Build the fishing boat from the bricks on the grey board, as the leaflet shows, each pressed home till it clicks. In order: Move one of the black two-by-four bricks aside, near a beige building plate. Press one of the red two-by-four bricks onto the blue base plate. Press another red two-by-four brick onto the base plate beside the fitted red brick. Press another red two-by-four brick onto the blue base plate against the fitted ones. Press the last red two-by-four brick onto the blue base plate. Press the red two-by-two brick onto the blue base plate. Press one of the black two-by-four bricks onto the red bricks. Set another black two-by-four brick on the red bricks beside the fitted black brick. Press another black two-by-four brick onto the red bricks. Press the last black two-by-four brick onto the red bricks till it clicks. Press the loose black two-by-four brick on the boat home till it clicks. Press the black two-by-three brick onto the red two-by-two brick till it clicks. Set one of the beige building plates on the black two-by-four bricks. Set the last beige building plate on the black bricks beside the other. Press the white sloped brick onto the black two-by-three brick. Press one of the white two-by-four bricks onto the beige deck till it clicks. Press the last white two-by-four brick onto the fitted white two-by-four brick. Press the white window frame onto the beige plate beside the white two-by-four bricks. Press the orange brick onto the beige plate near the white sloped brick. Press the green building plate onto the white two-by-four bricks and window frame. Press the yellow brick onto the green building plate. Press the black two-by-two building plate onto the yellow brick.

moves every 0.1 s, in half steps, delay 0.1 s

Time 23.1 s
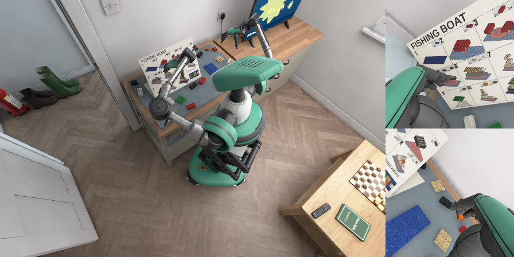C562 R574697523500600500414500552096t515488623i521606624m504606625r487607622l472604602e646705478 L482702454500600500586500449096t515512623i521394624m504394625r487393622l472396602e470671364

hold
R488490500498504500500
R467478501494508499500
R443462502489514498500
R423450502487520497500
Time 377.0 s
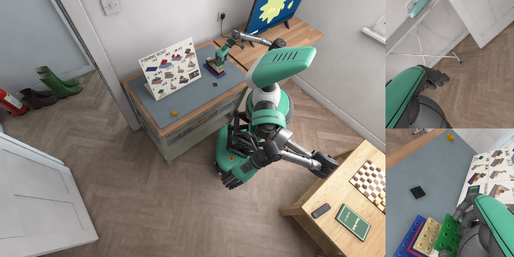C562 R565737517499600499422499437033t515514609i516579608m506544571r491540563l479539557e664703531 L559697296500600500585500552096t515512623i521394624m504394625r487393622l472396602e657685306

R500520498508498490500i501491499m500500497r499500497l500500498
R500522498508498488500
R502522500501498494500t500511498i501490500m500500497r500501498l500501498
R504522501495498505500t500513498r500501498
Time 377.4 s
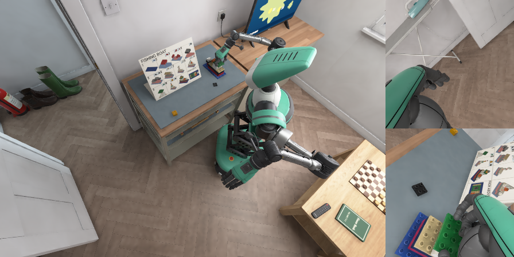C562 R565737517503600504422505438034t516513609i516578606m506544568r490540560l479540554e662702532 L559697296500600500585500552096t515512623i521394624m504394625r487393622l472396602e657685306

R507522503488498513500
R507522505487500515500t500514498i501488499m500501498r500501498l500501498
hold
R500518500501498496500
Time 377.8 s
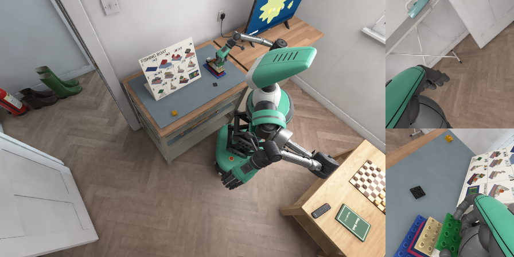C562 R565738517493600496422492438033t515515607i516581607m506544565r490541558l478541552e667704529 L559697296500600500585500552096t515512623i521394624m504394625r487393622l472396602e657685306

R498516500506498491500i502486498m500501498r499501499
hold
hold
R500510500500500498500
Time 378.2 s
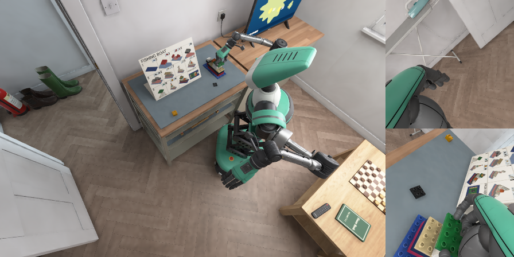C562 R565738517496600498422496438034t515514609i516580606m506545563r490542557l478541552e666704530 L559697296500600500585500552096t515512623i521394624m504394625r487393622l472396602e657685306

R500504500500500500500
R500502500
R500500500t501510499i501490499r500501499
Rt500503499i500497499
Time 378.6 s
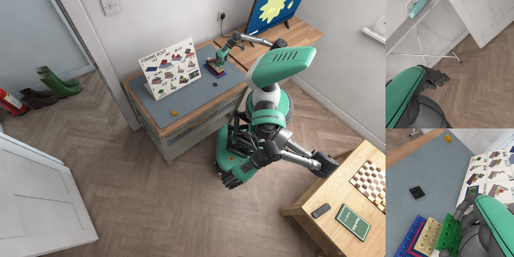C562 R565737517496600498422495438034t515514609i516579608m506546562r490542556l478541552e666704530 L559697296500600500585500552096t515512623i521394624m504394625r487393622l472396602e657685306

Rt500499500i500501500r500499500
Rt500498502i500502502r500499500
Rt499497504i499503504
Rt499498504i499503505
Rt499495508i499508511m500499502r500500502l500499501
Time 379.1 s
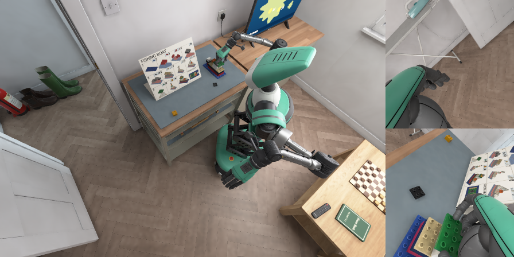C562 R565737517496600498422495438037t514511612i515580609m506546562r490542556l478541552e666704530 L559697296500600500585500552096t515512623i521394624m504394625r487393622l472396602e657685306

Rt501493511i500515516m500498506r500499504l500499504
Rt500491509i500517514m500498507l500499503
Rt502493505i501515509m500499507r500499506l501498503
Rt502497502i502514503m500500506l501498503
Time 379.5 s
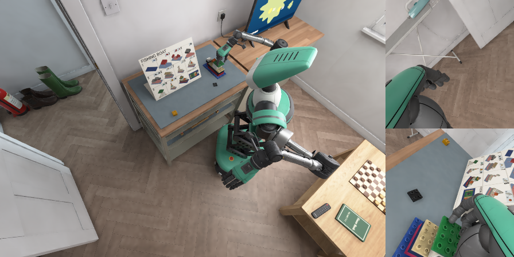C562 R566734517493600497422493438048t514502623i514587626m506543569r490541560l478540555e667704529 L560697295500600500585500552096t515512623i521394624m504394625r487393622l472396602e657685306

R494514501501500496500t501498501i501502500r500500504l501499503
Ri499501499r500500502
R504484499t499499500r500500502l501500502
R502474500
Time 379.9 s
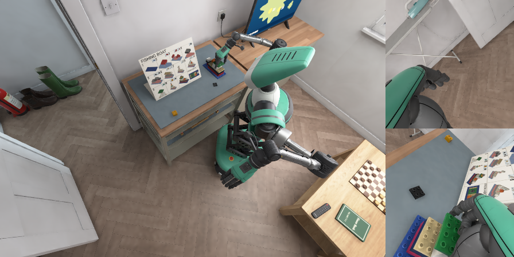C562 R565737517496600497422495438055t515499625i515594626m506543574r490540565l479538558e666704530 L559697296500600500585500552096t515512623i521394624m504394625r487393622l472396602e657685306

R498460500l500501501
R498452500i500500499
R500466500
hold
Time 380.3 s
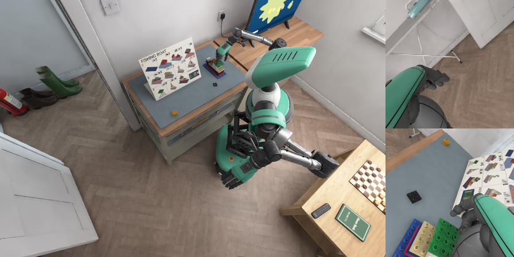C562 R565729517496600498422495438055t515499625i515594625m506543574r490540566l479539559e664703531 L559697296500600500585500552096t515512623i521394624m504394625r487393622l472396602e657685306

hold
hold
hold
hold
R490508510503500495500t500504500i499495499
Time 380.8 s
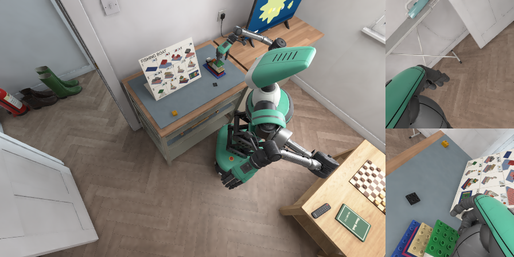C562 R565729517496600498422496438055t515499625i515594625m506543574r490540566l479539559e664703531 L559697296500600500585500552096t515512623i521394624m504394625r487393622l472396602e657685306

R480518523505500493500t500505498i499493496e471498516
R477522527t500508494i500492493
R479522527502500498500t500505494i500495492
R487514517t500503494i500496493
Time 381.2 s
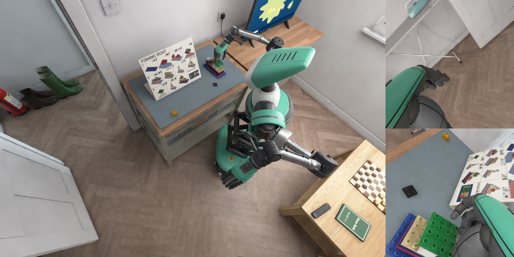C562 R561733522500600499422500438041t515508620i515584618m506543574r490540566l479539559e659702534 L559697296500600500585500552096t515512623i521394624m504394625r487393622l472396602e657685306

R497510505t500504491i500496493
Rt500504498i500498500
R500502500t500507498i501495500m500500498r500500498l500500498
R500506500t500501499i500500499m500500501r500501500l501500500
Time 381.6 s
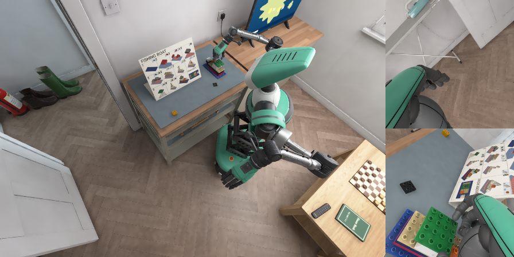C562 R560734523500600500422500438032t515514614i515579614m506543573r490540565l478539558e659702534 L559697296500600500585500552096t515512623i521394624m504394625r487393622l472396602e657685306

R500514500t500503498i501496498m500500499r500500499l501500500
R500514500t500502499m500500497r500500497l500500498
R502510500t500503499i500496499r500500497
R502508500t500503499i500496499m500500497r500500497
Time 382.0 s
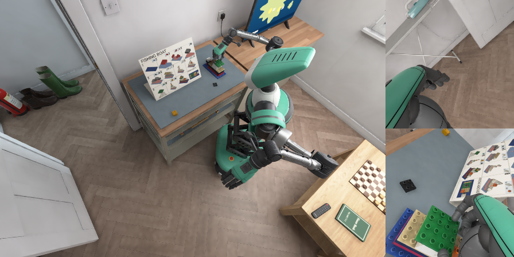C562 R560736523499600500422499438032t515515613i515579612m506543571r490540563l478539557e659702534 L559697296500600500585500552096t515512623i521394624m504394625r487393622l472396602e657685306

Rt501504499i501495499m500500497r500500497l501501498
Ri501496499m500500497l501501498
Ri501495499m500500497r500500497l501501498
Rt500507498i501492498m500500497r500501497l500501498
R502508500t500508499m500500497l500500498
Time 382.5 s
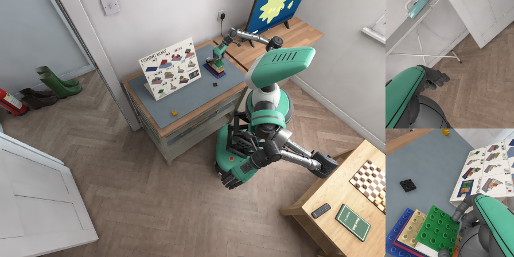C562 R560736523499600500422499438032t515515612i515579611m506544566r490541559l479541554e659702534 L559697296500600500585500552096t515512623i521394624m504394625r487393622l472396602e657685306

R502512500t500508498r500501498l500500498
R502518500i501492498m500501498r500501498l500501498
R502524500503498495500
R502528500504498491500
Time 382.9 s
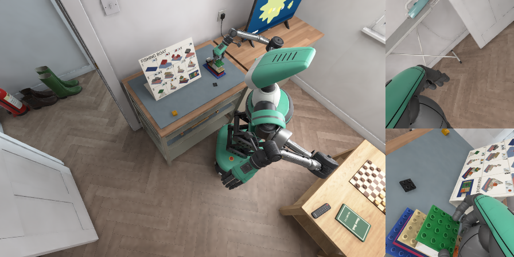C562 R560737523499600500421499438033t515514610i515579609m506544563r490542557l478541551e659702534 L559697296500600500585500552096t515512623i521394624m504394625r487393622l472396602e657685306

R502530500506498489500r499501499
R502530500
R504530501500496498500
R507530503493496506500
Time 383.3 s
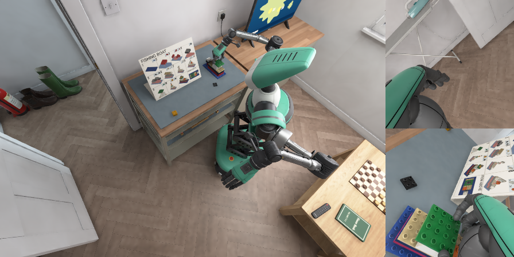C562 R559737523502600503421503438034t516513610i516578607m506545563r490543556l478542551e658701534 L559697295500600500585500552096t515512623i521394624m504394625r487393622l472396602e657685306

R509530502489498508500t500506501i500496503r500500501
R507528503491498508500t500504501i500497502m500500502r500500502l501499501
R504528501498498500500
R502526500506498491500m500500503r500499503l501499503
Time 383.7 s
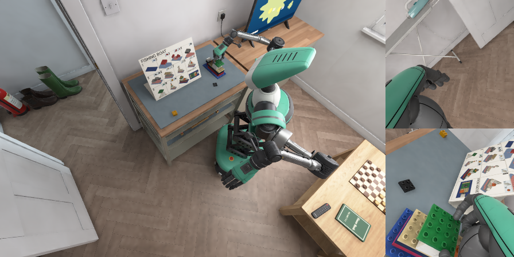C562 R560738523494600496422493438034t515513610i516580607m506544564r490542557l478541552e662703532 L559697296500600500585500552096t515512623i521394624m504394625r487393622l472396602e657685306

R502522498508498488500t500506500i500495503
Ri500494503r500500501l500500501
Rt500508500i500494503r500500499
Rt501509500m500500499r500501498l500500499
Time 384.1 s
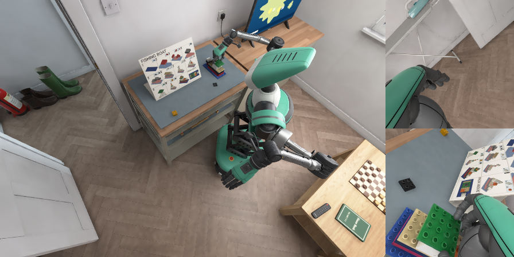C562 R560738523497600499421497438035t515512611i516580606m506545566r490542559l478541553e660702533 L559697296500600500585500552096t515512623i521394624m504394625r487393622l472396602e657685306

Ri501493503m500500498l500500498
R502514500501498496500t501510499i501492503r500501498l500501498
R502506500500500500500
R502504500m500500498
R500504500t501507499i501494500m500500499r500500499
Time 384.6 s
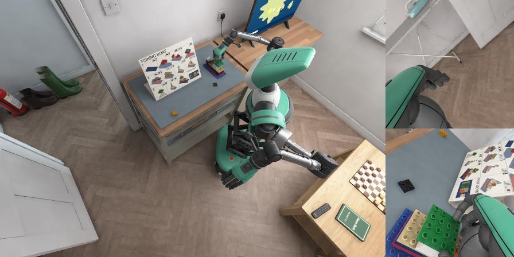C562 R560737523496600498421495439033t515514610i516579609m506545564r490543557l478542552e661702533 L559697296500600500585500552096t515512623i521394624m504394625r487393622l472396602e657685306

R500504500t500501500i500498499r499500500
Rt500498501i500500499m500500501r500500501
Rt500497503i500502501
Rt499497504i499502503
Rt499497505i499503505
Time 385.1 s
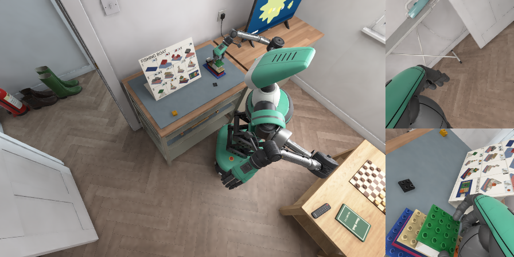C562 R560737523496600499421496439036t515511612i516579609m506545564r490543557l478542551e661702533 L559697296500600500585500552096t515512623i521394624m504394625r487393622l472396602e657685306

Rt500496507i499508512m500500502r500499501l500499501
Rt501493509i500513516m500499505r500500503l500498504
Rt502494507i501512514m500499507r500498506l500499504
Rt503496504i501512509m500500506l501500503
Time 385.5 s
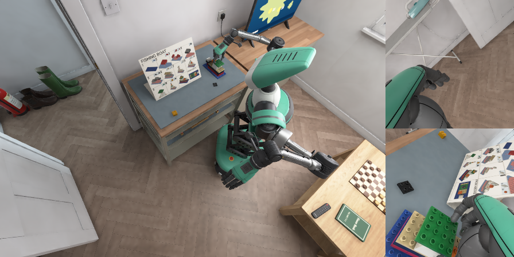C562 R560734523494600498421494439041t515504622i515577622m506544568r490542560l478540554e661702533 L560697296500600500585500552096t515512623i521394624m504394625r487393622l472396602e657685306

Rt502499501i502514503m500500504r500500502l501500503
Rt501499501i502514501m500500503r500500502
R496510501t499499500i501505499r500500502
R502486498t498499500i499501498l500500501
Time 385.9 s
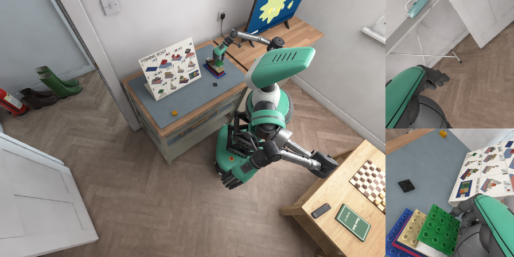C562 R559738523496600498421496438052t517502625i517593627m506543574r490541564l478540558e661702533 L559697296500600500585500552096t515512623i521394624m504394625r487393622l472396602e657685306

R504472497r500499501l500500501
R502460500t499500500i499500498
R498454500r500500501
R498468500l500499501e489504504
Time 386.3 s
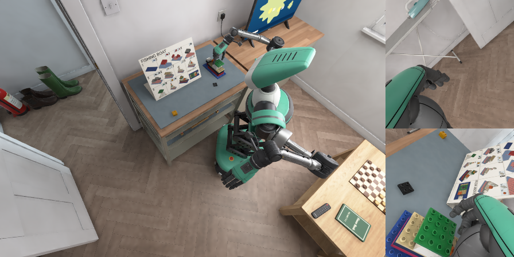C562 R560731523497600499421497438052t515501624i516592626m506544574r490540566l478540559e660702534 L559697296500600500585500552096t515512623i521394624m504394625r487393622l472396602e657685306

Re495508503
hold
Rl501500500
hold
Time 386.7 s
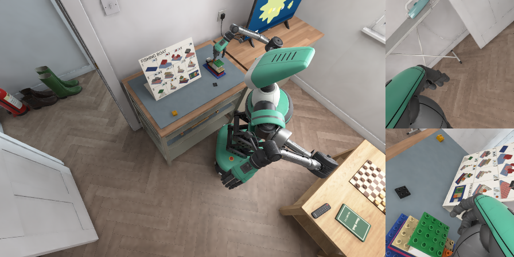C562 R560728523497600499421497438052t515501624i515593625m506544574r490540566l478539559e659703534 L559697296500600500585500552096t515512623i521394624m504394625r487393622l472396602e657685306

hold
hold
hold
R498500500
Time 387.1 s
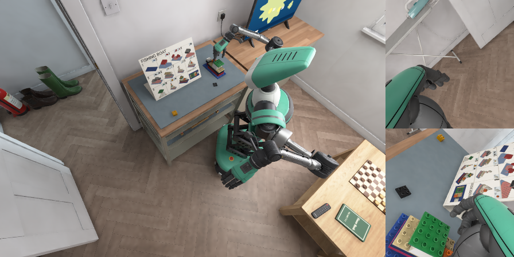C562 R560729523497600499421497438052t515501624i515593625m506544574r490540566l479539559e659703534 L559697296500600500585500552096t515512623i521394624m504394625r487393622l472396602e657685306

R498500500
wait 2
Rm500500501
Rt500497500i502504500m499501511
Rt500492500i505509500m498514535
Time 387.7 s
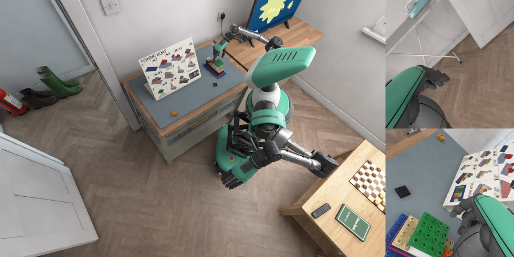C562 R560729523497600499421497438053t515500624i516594626m506543577r490540566l479539559e659703534 L559697296500600500585500552096t515512623i521394624m504394625r487393622l472396602e657685306

Rt500489499i506511499m499537546
Rt500490499i506508499m501557536
Rm502548515
Rm501527502
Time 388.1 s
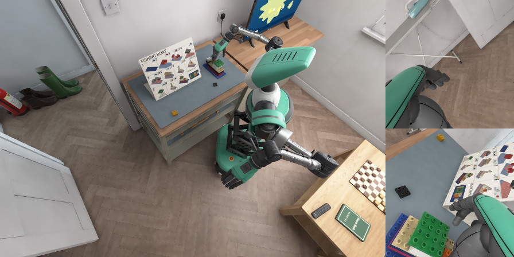C562 R559729523497600499421497438096t515488623i523605624m506597626r490540566l479539559e659703534 L559697296500600500585500552096t515512623i521394624m504394625r487393622l472396602e657685306

Rm500510499
hold
hold
R485496479t500508502i500496501m500496500
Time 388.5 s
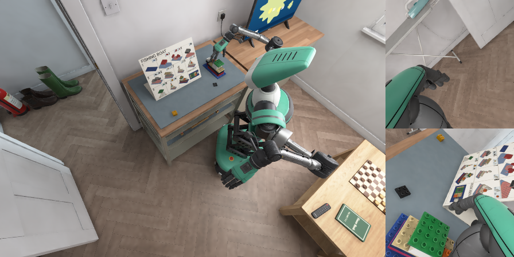C562 R559729523497600499421497439096t515488623i523604625m506606625r490540566l479539559e659703534 L559697296500600500585500552096t515512623i521394624m504394625r487393622l472396602e657685306

R468490456500502500500t500514502i500490501m500490500
R449486433500504500500t500515501i500490500m500488500
R437482415500504500500t500511500i500493499m500488500
R428480400500504498500t500508499i500492499m500488500
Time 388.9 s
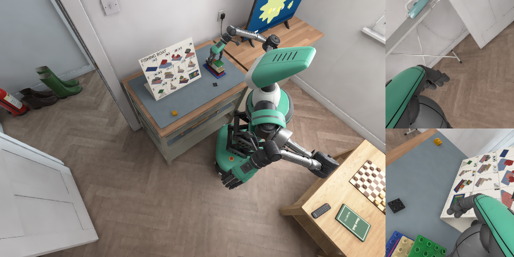C562 R550726509497600499420497440074t515504625i523592626m506593625r490540566l479539559e649700538 L559697296500600500585500552096t515512623i521394624m504394625r487393622l472396602e657685306

R423478393500506498500t500511500i500489500m500488500
R420478390500506500500t500505500i500489500m500489500
R420478390500506502500t500504500i500496500m500495500
R420478390t500503500i500496500m500496500
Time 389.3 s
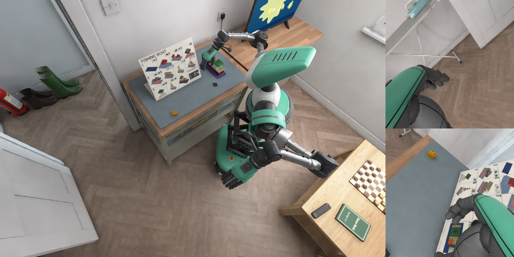C562 R533721486498600500418498443054t515512625i523581626m506580625r490540566l479539559e623697542 L559697296500600500585500552096t515512623i521394624m504394625r487393622l472396602e657685306

R420482390500506500500
R420494390500506500500i500498500e368482466
R420508392500506500500t500507499i500496499m500496499r500500498l500500499e381484457
R423522393500506500500t500501500i501500500m501500500r500499500l500500501e389490447
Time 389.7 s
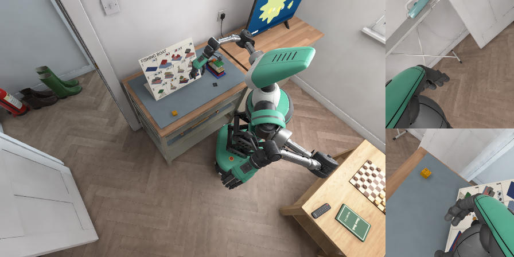C562 R517720462499600500415499447047t515516624i523578625m506577625r490540566l479539559e594694535 L559697296500600500585500552096t515512623i521394624m504394625r487393622l472396602e657685306

R423532393500506502500l500500501e395492436
R423538395500506502500r500500501e401498427
R424540397500506502500m500501500e410502421
R424544397500506500500e416506411
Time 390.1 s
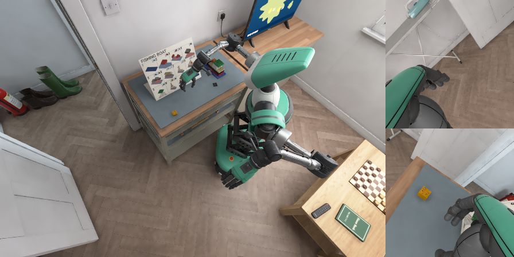C562 R501727439500600500413500450048t515516625i524579626m507578625r490540566l479539560e572693519 L559697296500600500585500552096t515512623i521394624m504394625r487393622l472396602e657685306

R424544399500506500500e425508403
R427542405500506502500e437510403
R435542415e450512408
R453544440500504502500
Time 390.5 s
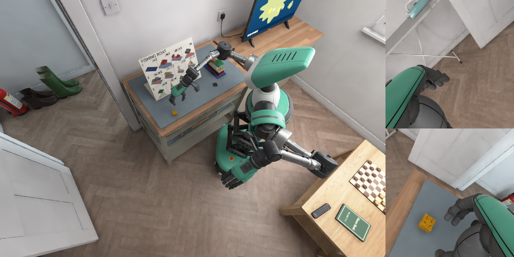C562 R486737418501600500412500453048t515516625i524579626m507579625r490540566l479539560e558695498 L559697296500600500585500552096t515512623i521394624m504394625r487393622l472396602e657685306

R468538466500504502500
R485524489
hold
hold
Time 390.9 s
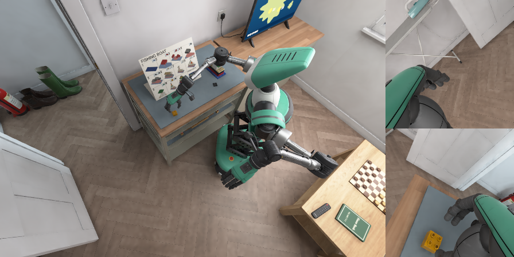C562 R482742413500600500411500454048t515516625i524579626m507579625r490540566l479539560e556698492 L559697296500600500585500552096t515512623i521394624m504394625r487393622l472396602e657685306

hold
hold
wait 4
R502510500
R504524499
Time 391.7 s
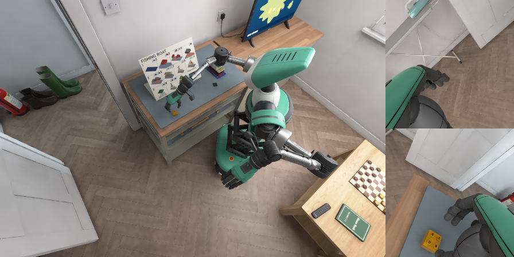C562 R482743413500600500411500455048t515516625i524579626m507579625r490540566l479539560e556698492 L559697296500600500585500552096t515512623i521394624m504394625r487393622l472396602e657685306

R504538499
R504544499
R502540500
R500532502
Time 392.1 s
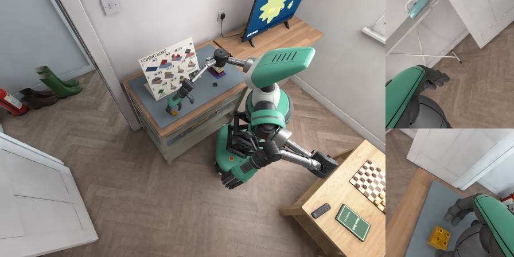C562 R483751413500600500411500454048t515516625i524579626m507579625r490540566l479539560e556702493 L559697296500600500585500552096t515512623i521394624m504394625r487393622l472396602e657685306

R500522500
R500514500
hold
hold
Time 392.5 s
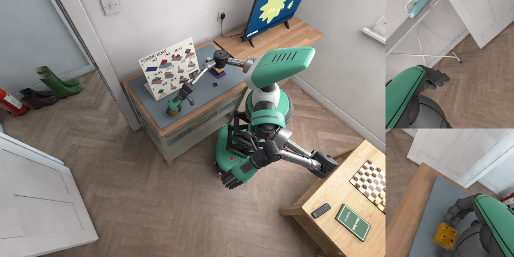C562 R483755413500600500411500455048t515516625i524579626m507579625r490540566l479539560e556704493 L559697296500600500585500552096t515512623i521394624m504394625r487393622l472396602e657685306

Rt500503500i500497500m500497500
Rt500509500i500491500m500492500
Rt500512500i500487500m500488500
Rt500512500i500487500m500488500
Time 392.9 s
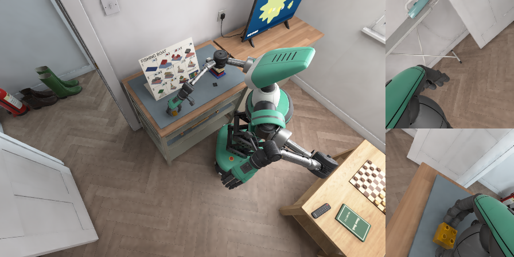C562 R483754413500600500411500455033t515523625i524570626m507571625r490540566l479539560e556704493 L559697296500600500585500552096t515512623i521394624m504394625r487393622l472396602e657685306

Rt500510500i499494500m500489500
Rt500503499i499498499m500499499l500500499
Rt501509497i499496498m499498498r500500498l500500498
Rt502514496i499494498m499496497r500500497l501500497
